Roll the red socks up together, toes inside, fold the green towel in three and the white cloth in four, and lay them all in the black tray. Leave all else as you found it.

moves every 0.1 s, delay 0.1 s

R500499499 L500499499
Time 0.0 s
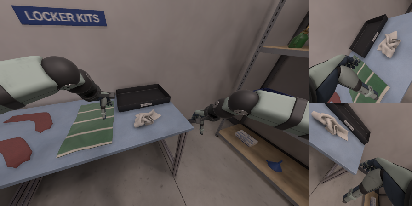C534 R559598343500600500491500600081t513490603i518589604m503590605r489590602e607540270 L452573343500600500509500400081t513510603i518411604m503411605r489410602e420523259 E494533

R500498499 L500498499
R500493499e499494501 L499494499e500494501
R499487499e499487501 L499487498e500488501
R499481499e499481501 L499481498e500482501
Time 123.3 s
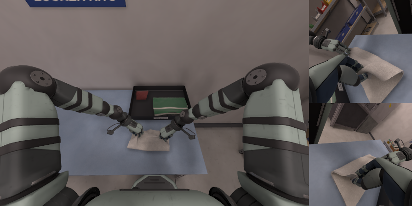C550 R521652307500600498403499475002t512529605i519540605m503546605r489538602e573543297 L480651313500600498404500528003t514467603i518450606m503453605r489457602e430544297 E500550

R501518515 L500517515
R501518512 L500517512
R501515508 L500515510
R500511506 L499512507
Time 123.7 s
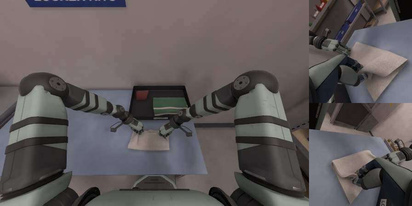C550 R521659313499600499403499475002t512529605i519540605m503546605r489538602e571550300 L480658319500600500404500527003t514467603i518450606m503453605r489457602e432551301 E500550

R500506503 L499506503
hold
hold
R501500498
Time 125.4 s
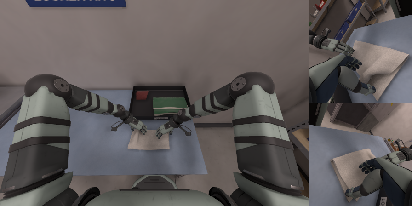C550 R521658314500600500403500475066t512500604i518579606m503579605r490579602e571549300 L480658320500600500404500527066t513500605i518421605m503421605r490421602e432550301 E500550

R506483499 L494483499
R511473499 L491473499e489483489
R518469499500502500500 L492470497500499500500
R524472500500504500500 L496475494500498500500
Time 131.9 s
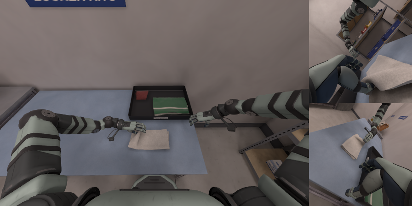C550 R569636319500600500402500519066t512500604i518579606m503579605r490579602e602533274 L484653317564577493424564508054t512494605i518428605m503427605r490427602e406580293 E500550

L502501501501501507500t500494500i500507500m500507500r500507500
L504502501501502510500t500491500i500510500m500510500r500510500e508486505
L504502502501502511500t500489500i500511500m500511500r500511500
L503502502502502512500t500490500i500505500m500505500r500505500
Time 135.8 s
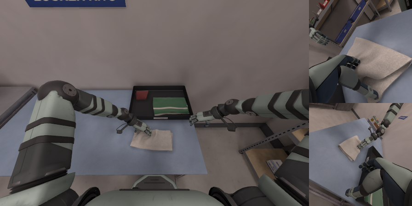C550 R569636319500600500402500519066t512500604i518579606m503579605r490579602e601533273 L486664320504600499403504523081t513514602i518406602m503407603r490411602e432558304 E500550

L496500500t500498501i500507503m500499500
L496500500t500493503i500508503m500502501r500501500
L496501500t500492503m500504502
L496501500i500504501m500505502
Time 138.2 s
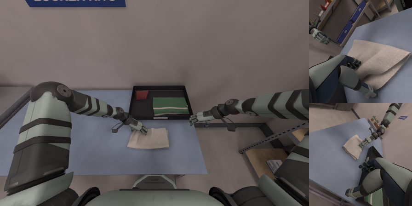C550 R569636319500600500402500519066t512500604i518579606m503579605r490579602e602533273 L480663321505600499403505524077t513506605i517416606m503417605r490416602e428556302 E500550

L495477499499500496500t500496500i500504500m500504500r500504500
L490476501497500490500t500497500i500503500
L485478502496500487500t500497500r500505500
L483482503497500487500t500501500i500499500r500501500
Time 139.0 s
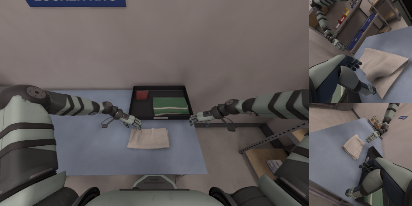C550 R569636319501600500402500519066t512500604i518579606m503579605r490579602e602533274 L474649323526596494406527523064t513499605i517422606m503422605r490421602e415556296 E500550

Lt500503499i500498499m500499500
Li500495499m500497500
hold
L507500495500498502500
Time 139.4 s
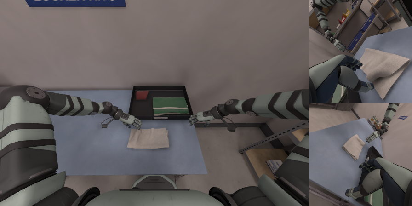C550 R569636319500600500402500519066t512500604i518579606m503579605r490579602e602533274 L473649323526596494406527523062t513497605i517423605m503422605r490421602e415556296 E500550

L517502489500495505500
L527503483501492508500t500501500
L533504479502489510500
L536505477502488511500
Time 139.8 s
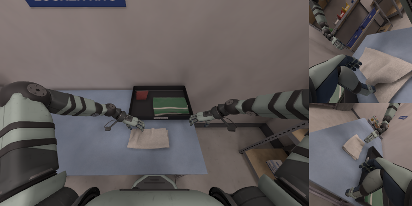C550 R569636319501600500402500519066t512500604i518579606m503579605r490579602e602533273 L481650318518598496403518515066t513500604i517421605m503422605r490421602e421550297 E500550

L535507478501489510500
L531513484501493507500
L525521492501496505500
L516524497
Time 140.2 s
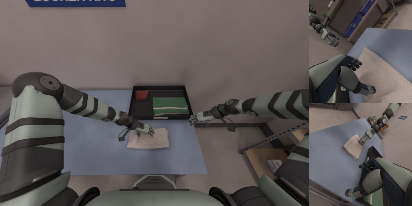C550 R569636319500600500402500519066t512500604i518579606m503579605r490579602e601533274 L494655310505600500400505502066t513500604i517421605m503422605r490421602e433550302 E500550

L508520499500500501500
L502514499
L500509499
L499505499
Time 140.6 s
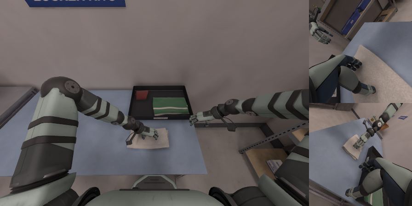C550 R569636319500600500402500519066t512500604i518579606m503579605r490579602e601533273 L498663310503600499400503501066t513500604i517421605m503422605r490421602e437556304 E500550

L499502499
hold
hold
Lt500496500i500502500m500502500r500503500
Lt500493500i500505500m500505500r500505500
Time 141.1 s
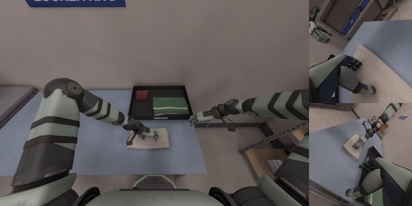C550 R569636319500600500402500519066t512500604i518579606m503579605r490579602e601533274 L498664310503600500400503501066t513500604i517422605m503422605r490422602e437556304 E500550

L499502499r500505500
Lt500493500i500505500m500505500r500505500
Lt500493500i500505500m500505500r500505500
Li500505500m500505500r500505500
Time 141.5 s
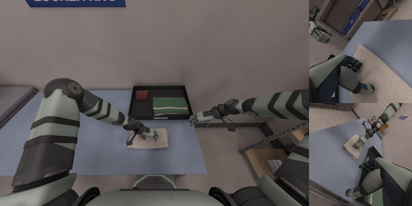C550 R569636319500600500402500519066t512500604i518579606m503579605r490579602e601533274 L498664310503600500400503501057t512496604i517427605m503427605r490428602e437556305 E500550

Lt500493501i500505500m500505500r500505500
Lt500494501i500505500m500505500r500505500
Lt500494500i500505500m500505500r500505500
Li500505500m500505500r500505500
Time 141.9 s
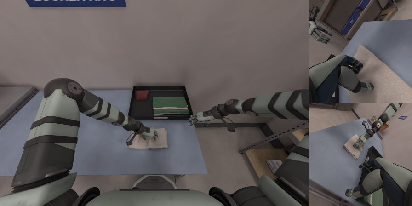C550 R569636319500600500402500519066t512500604i518579606m503579605r490579602e601533274 L498664310503600500400503501048t512492605i517432605m503432605r490434602e437556305 E500550

Li500505500m500505500r500505500
Lt500495500i500505500m500505500r500505500
Lt500495500i500505500m500505500r500505500
Lt500495500i500505500m500505500r500505500
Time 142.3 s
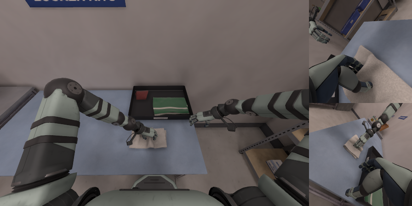C550 R569636319500600500402500519066t512500604i518579606m503579605r490579602e601533274 L498664310503600500400503501039t512489604i517437605m503437605r490440602e437556305 E500550

Lt501495500i500505500m500505500r500505500
Lt501495500i500505500m500505500r500505500
Lt501495500i500505500m500505500r500505500
Lt500495500i500505500m500505500r500505500
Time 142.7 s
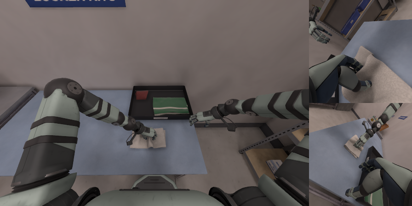C550 R569636319500600500402500519066t512500604i518579606m503579605r490579602e601533274 L498664310503600500400503501030t512485604i517442605m503443605r490445602e437556305 E500550

Lt500495500i500505500m500505500r500505500
L498501499t500495500i500505500m500505500r500505500
Lt500495500i500506500m500505500r500505500
L498502499t500494500i500506500m500505500r500505500
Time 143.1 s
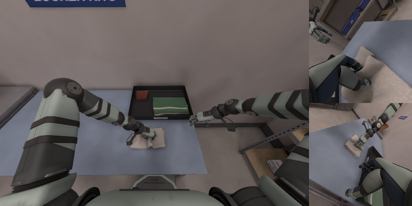C550 R569636319500600500402500519066t512500604i518579606m503579605r490579602e601533274 L498663310503600500400503501022t512482605i517447606m503448605r490451602e437556304 E500550

Lt500494500i500506500m500505500r500505500
Lt500493500i500507500m500505500r500506500
Lt500497500i500508499m500505500r500506500
Li500509499m500506500r500506499
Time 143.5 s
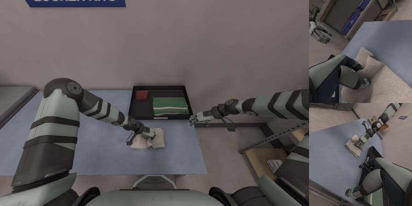C550 R569636319500600500402500519066t512500604i518579606m503579605r490579602e601533274 L498663310503600500400503501017t512481605i517452607m503452606r490456603e437556305 E500550

Li500509498m500506499r500506499
Li500508498m500507499r500504499
Li500507498m500507499
Lt500491499i500504499m500503499
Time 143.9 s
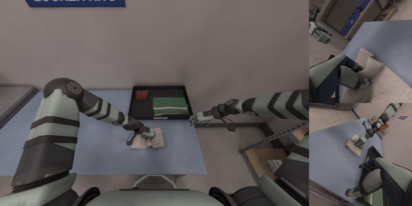C550 R569636319500600500402500519066t512500604i518579606m503579605r490579602e601533274 L498663310503600500400503501013t512483605i518458606m503457606r489461603e437556305 E500550

Lt501480496i499508497m501504498
L497502499t503470491i498514494m501507496
Lt503465487i498517492m501509495
hold
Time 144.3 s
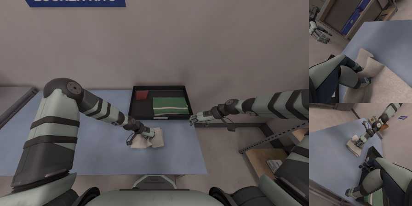C550 R569636319500600500402500519066t512500604i518579606m503579605r490579602e601533274 L498663310503600500400503501007t514478605i517460605m504458606r489461603e437556304 E500550

Li498516492m500509495
Lt502468488
Li498517491m501510495
Lt502468487
Lt502468487
hold
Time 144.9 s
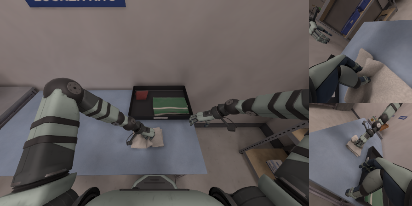C550 R569636319500600500402500519066t512500604i518579606m503579605r490579602e601533274 L498663310503600500400503501006t514478605i518459605m502459605r489461602e437556304 E500550

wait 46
L499494499
L499487499
L499476499
L499468498
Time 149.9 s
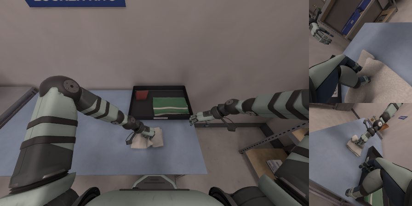C550 R569636319500600500402500519066t512500604i518579606m503579605r490579602e601533273 L498658310503600500400503501006t514478605i518459605m502459606r489461602e436551302 E500550

L499463500500498499500
L498461504500495499500
L495459514501487498500
L493458523501479496500
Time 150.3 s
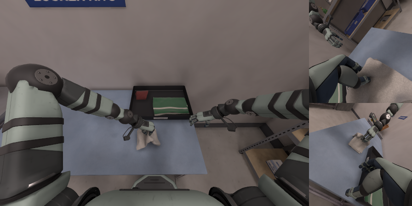C550 R569636319500600500402500519066t512500604i518579606m503579605r490579602e601533274 L497642313505600501400505492006t514477605i518459605m502459606r489461602e432539296 E500550

L491457530501472495500
L490458533502468494500
L488463538504466493500
L486471541505467493500
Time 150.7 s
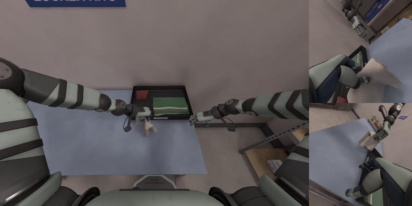C550 R569636319500600500402500519066t512500604i518579606m503579605r490579602e602533274 L494625327511599508414514451006t510477605i518459605m502458606r489461602e425530287 E500550

L483481545507468493500e495500498
L481489548510469493500m503511494e499507505
L480494550511470493500
L481495551511470492500
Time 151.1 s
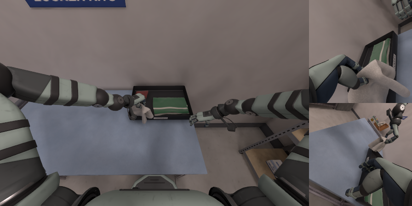C550 R569636319500600500402500519066t512500604i518579606m503579605r490579602e602533274 L487619349514596526447529421005t507476604i518459605m501458607r489460603e425531287 E500550

L485496550512472493500
L488499551512475495500t509469488
L493502552512480497500
L497505552512484498500
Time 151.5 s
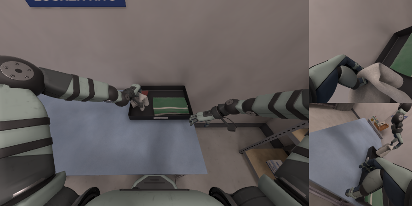C550 R569636319500600500402500519066t512500604i518579606m503579605r490579602e601533274 L482618372510589545481547414004t505475604i518460605m501458607r489460603e434537295 E500550

L500507552512487499500
L501507549511488499500
L501505539509491499500
L501503526506494499500
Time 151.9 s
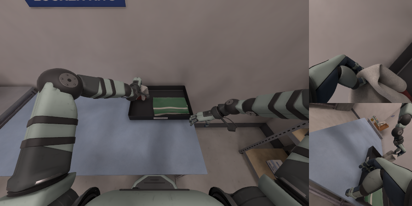C550 R569636319500600500402500519066t512500604i518579606m503579605r490579602e601533273 L482621393503581559497559420003t505475604i518461605m501457607r489460603e444550303 E500550

L500501512503497500500
hold
hold
hold
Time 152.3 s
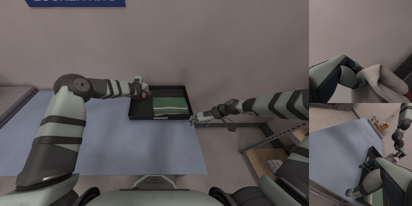C550 R569636319500600500402500519066t512500604i518579606m503579605r490579602e601533273 L482621396501579561499561421003t505475604i518461605m501457607r489460603e446553304 E500550

hold
hold
hold
hold
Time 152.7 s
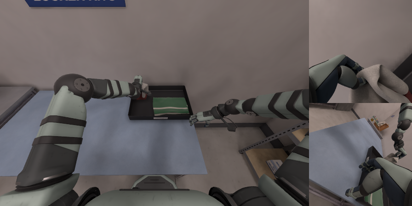C550 R569636319500600500402500519066t512500604i518579606m503579605r490579602e601533273 L482621396501579561499561421003t505475604i518461605m501457607r489460603e446553304 E500550

hold
L499501498
L500507497501499500500
L500514494
L500519488
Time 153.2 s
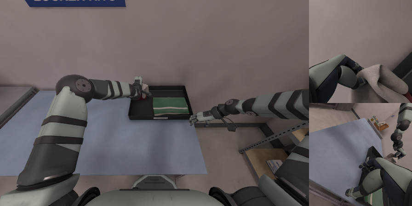C550 R569636319500600500402500519066t512500604i518579606m503579605r490579602e601533273 L482625395501579562499562421003t505475604i518461605m501457607r489460603e447555305 E500550

L500521483500500500500
L499521480499500500500
L499520478
L499520477498500500500e495509502
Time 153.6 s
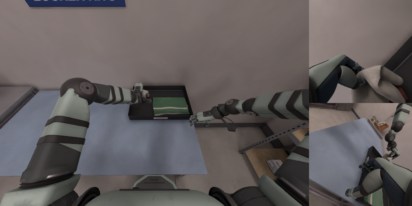C550 R569636319500600500402500519066t512500604i518579606m503579605r490579602e601533273 L482633388501579561499561421003t505475604i518461604m501457607r489460603e446558306 E500550

L499520477497500500500
L499520478497500500500
L499520478497500500500
L499520478496500500500
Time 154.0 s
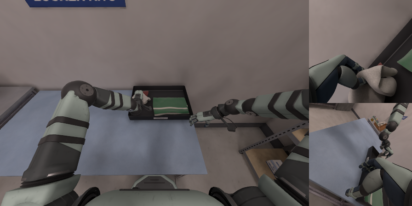C550 R569636319500600500402500519066t512500604i518579606m503579605r490579602e601533273 L482643378500582558499558418003t505475604i518461604m501457607r489460603e445561306 E500550

L499519478495499500500
L499520478495499499500
L499521478495500500500
L499520480495500500500
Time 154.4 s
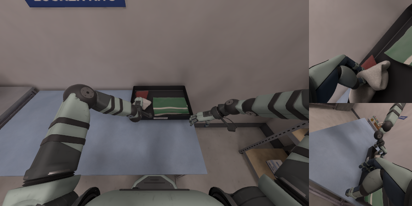C550 R569636319500600500402500519066t512500604i518579606m503579605r490579602e601533273 L482651370500585552499552415003t505475604i518461604m501458607r489461603e443565307 E500550

L500521480494500500500
L500518483495500500500
L499515486497500500500
L499508492
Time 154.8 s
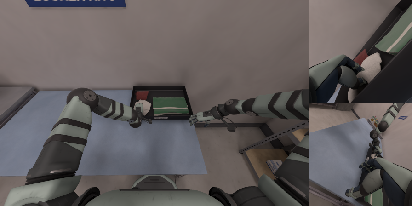C550 R569636319500600500402500519066t512500604i518579606m503579605r490579602e601533274 L482659363500588547499547412003t505475604i518461604m501458607r489461603e443569307 E500550

L499504496499500500500
hold
hold
L499499499500500500500
hold
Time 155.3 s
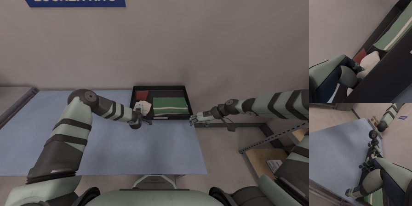C550 R569636319500600500402500519066t512500604i518579606m503579605r490579602e601533274 L482659362500589546499546411003t505475604i518461604m501458607r489461603e443570308 E500550

hold
L499501499
L499499499
hold
hold
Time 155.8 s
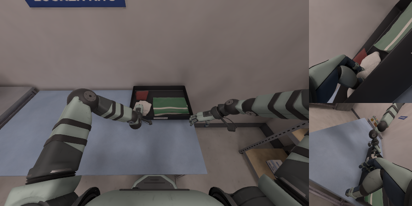C550 R569636319500600500402500519066t512500604i518579606m503579605r490579602e601533274 L482659362500589547499547411003t505475604i518461604m501458607r489461603e442569307 E500550

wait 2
L499502499498500500500t510473490i498512494m503509495r500499500
L499503498496500500500t508490498i500494501m501495499r498485502
L499501499495500500500t508513501i501470503m500475500r499471502
L499500499495500499500t507523501i501465501m501471499r498466500
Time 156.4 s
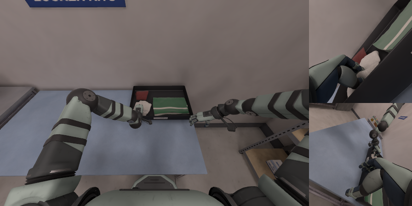C550 R569636319500600500402500519066t512500604i518579606m503579605r490579602e601533274 L482659362500591542499542409010t507474604i518453606m502450607r488449604e442569308 E500550

L499498501495500499500t506528500i499468498m502473498r502474497
L500497501495500500500t502517499i498477495m502483497r502488497
L500497500495500500500t501506499i499492498m501493499r502495499
L499497499495500500500i500500501m500498500
